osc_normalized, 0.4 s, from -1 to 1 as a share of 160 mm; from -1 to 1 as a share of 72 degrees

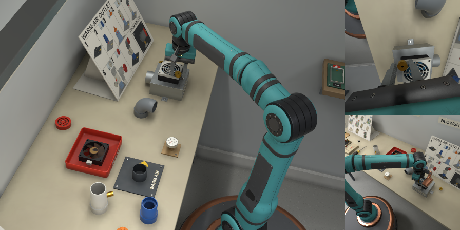R 433 -354 112, 0 0 -100, 99 15 0, 33. Camera 187 1046 1326, 12 -69 -71, -96 -25 8

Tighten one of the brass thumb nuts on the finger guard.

[-0.001, 0.004, 0.005, 0.003, -0.004, 0.644, 0.39]
